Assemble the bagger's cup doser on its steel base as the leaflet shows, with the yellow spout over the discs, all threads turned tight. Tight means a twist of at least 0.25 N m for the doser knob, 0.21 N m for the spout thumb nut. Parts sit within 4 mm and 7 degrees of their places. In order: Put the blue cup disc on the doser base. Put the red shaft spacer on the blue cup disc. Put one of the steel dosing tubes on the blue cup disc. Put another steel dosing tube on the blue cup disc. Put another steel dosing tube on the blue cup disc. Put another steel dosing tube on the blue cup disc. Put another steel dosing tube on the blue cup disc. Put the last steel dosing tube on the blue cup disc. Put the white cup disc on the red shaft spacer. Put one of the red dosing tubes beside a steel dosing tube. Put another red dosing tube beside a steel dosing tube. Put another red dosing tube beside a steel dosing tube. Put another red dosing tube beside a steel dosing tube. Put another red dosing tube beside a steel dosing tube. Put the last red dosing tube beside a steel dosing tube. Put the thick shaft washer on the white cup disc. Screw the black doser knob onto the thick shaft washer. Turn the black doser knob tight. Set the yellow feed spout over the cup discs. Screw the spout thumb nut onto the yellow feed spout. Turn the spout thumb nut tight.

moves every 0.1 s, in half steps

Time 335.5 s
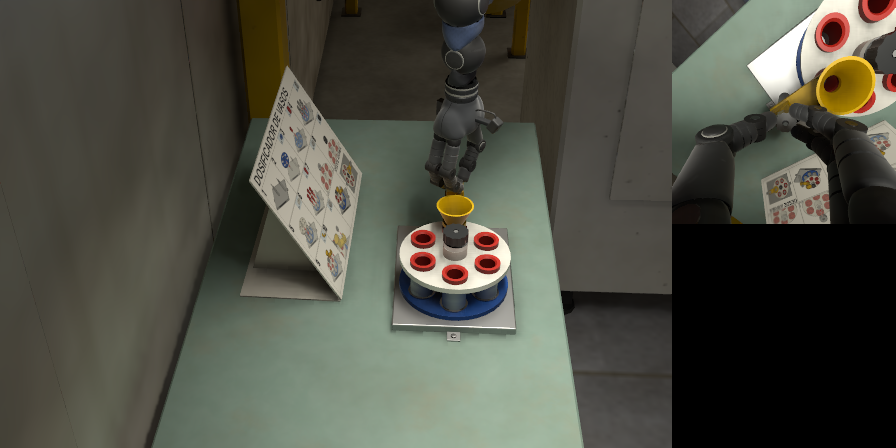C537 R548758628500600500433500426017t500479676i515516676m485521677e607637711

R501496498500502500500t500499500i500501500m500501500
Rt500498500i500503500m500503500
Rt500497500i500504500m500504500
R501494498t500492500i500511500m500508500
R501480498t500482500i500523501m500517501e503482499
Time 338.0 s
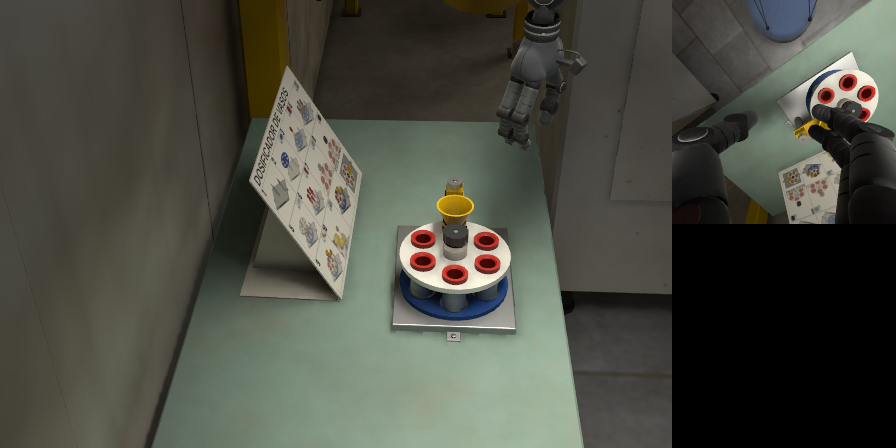C537 R580726620500600500433500426070t500453676i515546678m485546678e620607713

hold
hold
hold
hold
hold
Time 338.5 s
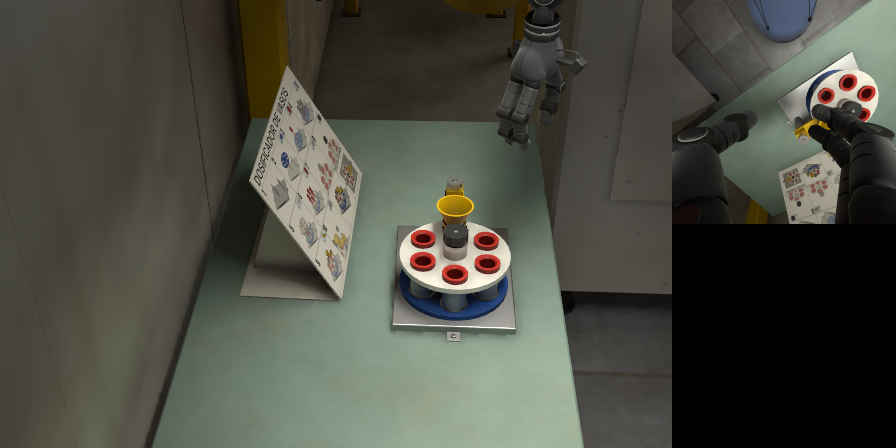C537 R580726620500600500433500426070t500453676i515546678m485546678e620607713

done
